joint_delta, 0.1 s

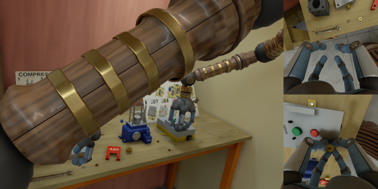R joints 62 76 -120 106 66 -67 -77, 572 -330 87, 0 -1 -100, -65 76 -1, 23, tips 0 -24 178, 20 -2 177, -2 18 176, -18 10 176. L joints 87 63 -119 131 -152 79 -19, 531 346 164, 40 9 -91, 27 -96 2, 43, tips 0 31 178, 31 0 179, 0 -31 179, -31 0 179. Torso joints 619. Camera -85 634 601, 69 -66 -29, -66 -74 11

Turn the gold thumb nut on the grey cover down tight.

R504497503498503501507485t500511495i490504496m498492496r511488495 Lt500500500i500500500m500500500r500500500
